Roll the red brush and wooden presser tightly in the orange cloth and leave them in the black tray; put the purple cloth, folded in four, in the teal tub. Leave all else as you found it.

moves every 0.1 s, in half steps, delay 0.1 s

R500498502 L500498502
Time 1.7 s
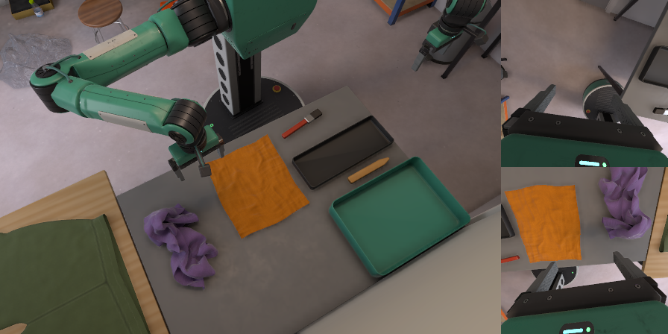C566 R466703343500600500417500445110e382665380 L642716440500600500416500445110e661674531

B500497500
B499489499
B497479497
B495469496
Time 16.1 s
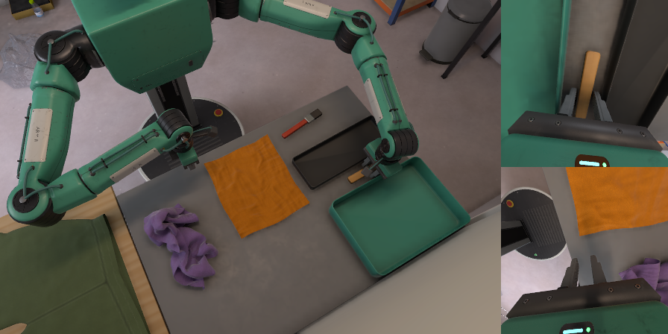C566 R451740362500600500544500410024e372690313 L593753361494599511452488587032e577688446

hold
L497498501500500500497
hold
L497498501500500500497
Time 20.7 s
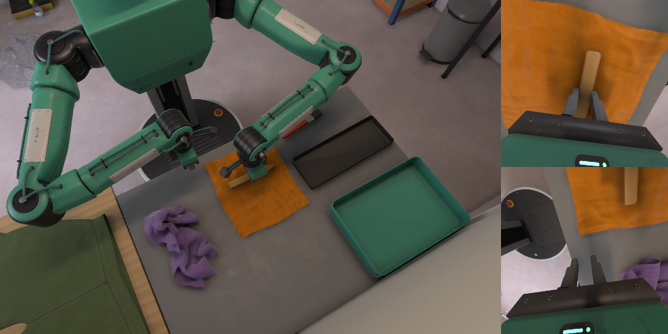C566 R451740362500600500544500410024e372690313 L498753357500600500455500589036e565696422

hold
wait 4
L501500503
hold
hold
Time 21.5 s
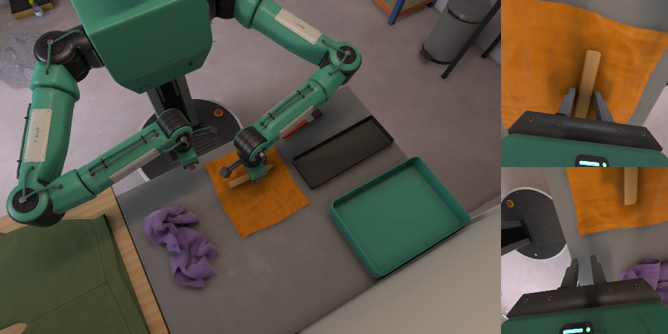C566 R451740362500600500544500410024e372690313 L498753357500600500455499589036e565696422

hold
L501484503
L505468508498500499503
L516456520
L532452536500498500500
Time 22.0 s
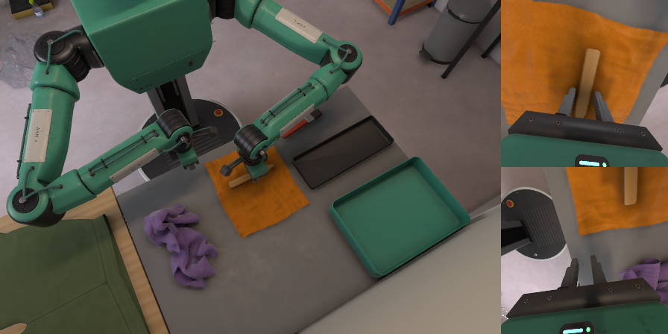C566 R451740362500600500544500410024e372690313 L499749358500600500455500589039e567693425

L551462558500494500500
L568478576500492500500
L578490587502490501500e545484613
L579494589502490501500e538484620
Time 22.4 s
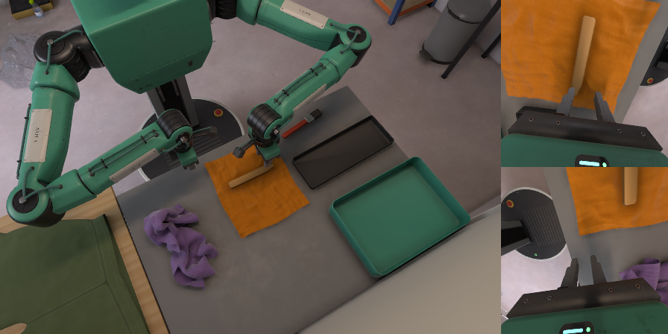C566 R451740362500600500544500410024e372690313 L510742369500600499452501588039e574690438

L581494589500492500500e529482627
L580494588501492498500
L578496587501490498500
L574500582500490500500
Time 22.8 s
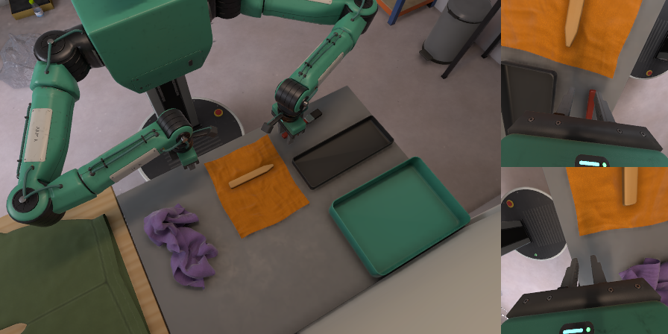C566 R451740362500600500544500410024e372690313 L528741389500600500446500584039e580686466

L557512567
L541522547501496498500
L524524527
L509518513
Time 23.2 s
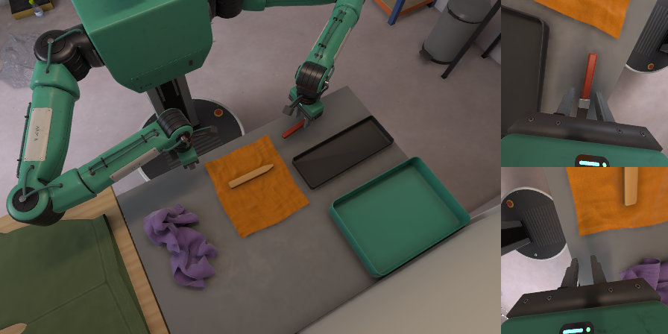C566 R451740363500600500544500410024e372690313 L543745404500600500441500581039e579683490

R497500501 L501510506
L499502502500500500500
hold
hold
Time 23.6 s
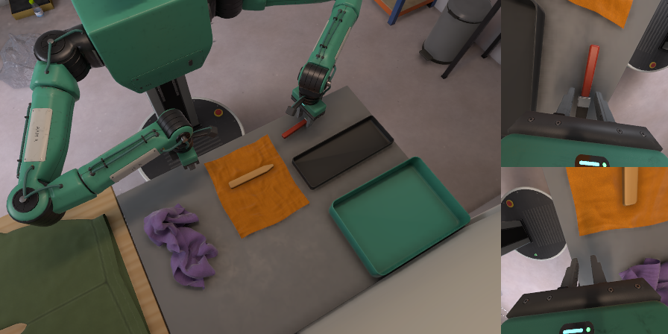C566 R451740362500600500544500410024e372690313 L543747405500600500441500581039e579684491

hold
hold
L497496498
hold
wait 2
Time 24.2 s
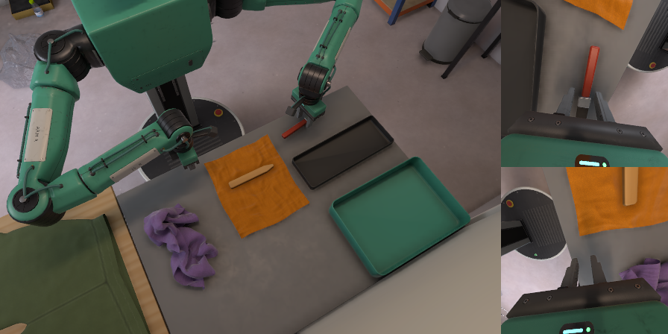C566 R451740362500600500544500410024e372690313 L543747405500600500441500581039e579684491

L493506500
L489514498
L488520497
L488526497500498500500
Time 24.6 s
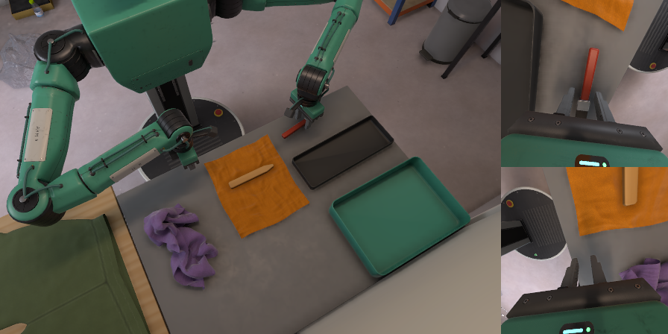C566 R451740362500600500544500410024e372690313 L542750404500600500441500581039e579685489

L491522499
L494514501
hold
L499500502
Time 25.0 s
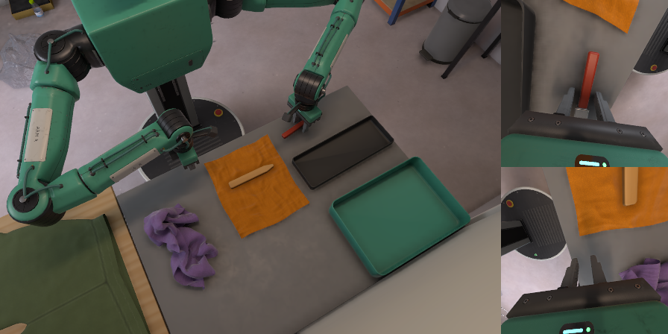C566 R451740362500600500544500410024e372690313 L541754404500600500440500580039e579686488

hold
hold
L497498501500500500497
L497498501500500500497
L498498499500500500497
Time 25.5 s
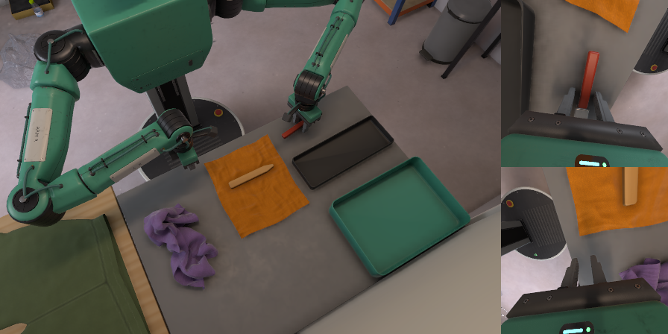C566 R451740362500600500544500410024e372690313 L541754404500600500440500580036e579686489

hold
L499498502500500500497
hold
L497498501500500500497
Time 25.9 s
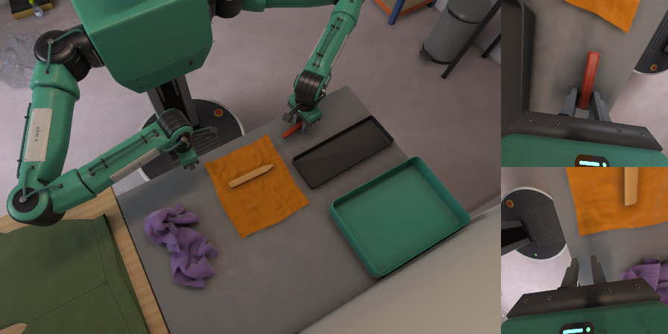C566 R451740362500600500544500410024e372690313 L541754404500600500440500580030e579686488

hold
L497498501500500500497
hold
L499498502500500500497
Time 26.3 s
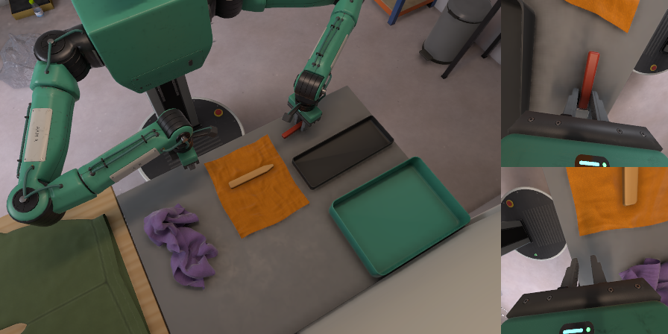C566 R451740362500600500544500410024e372690313 L541754404499600500440500580024e579686488

hold
L497498501501500498497
hold
L497498501500500500497
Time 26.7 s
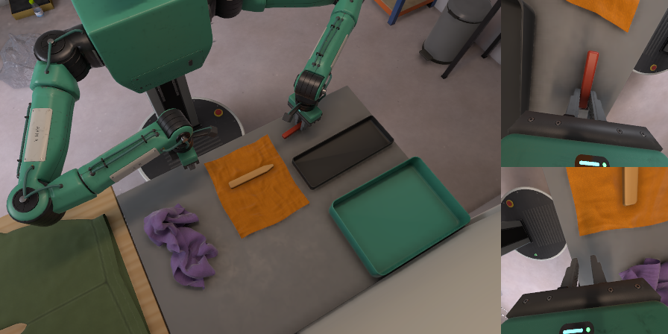C566 R451740363500600500544500410024e372690313 L541754404500600500440500580018e579686488

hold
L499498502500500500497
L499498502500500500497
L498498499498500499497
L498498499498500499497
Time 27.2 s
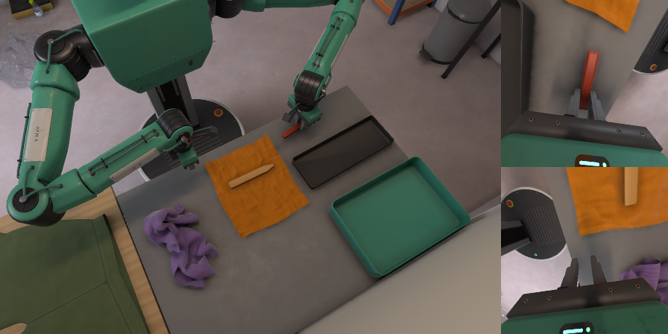C566 R451740362500600500544500410024e372690313 L541754404500600500440500580017e579686488

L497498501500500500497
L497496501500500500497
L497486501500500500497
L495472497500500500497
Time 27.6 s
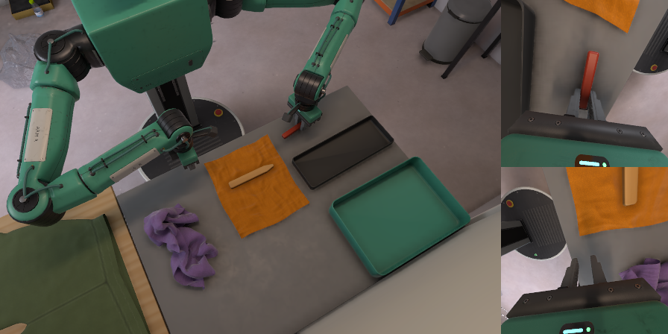C566 R451740362500600500544500410024e372690313 L541753404500600500440500580017e579686488

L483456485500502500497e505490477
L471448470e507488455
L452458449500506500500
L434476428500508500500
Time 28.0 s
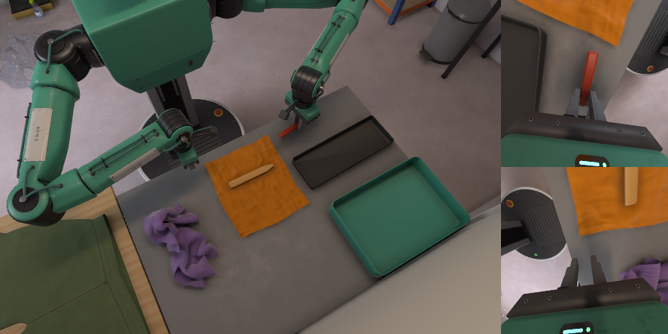C566 R451740363500600500544500410024e372690313 L537744399500600500441500581018e580684484

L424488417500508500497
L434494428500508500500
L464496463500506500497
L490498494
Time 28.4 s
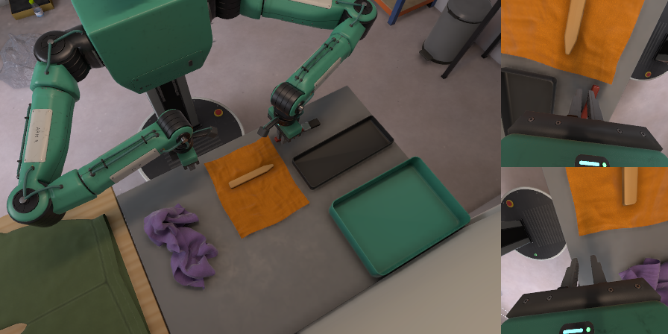C566 R451740362500600500544500410024e372690313 L522742383500600501447499585006e579688459

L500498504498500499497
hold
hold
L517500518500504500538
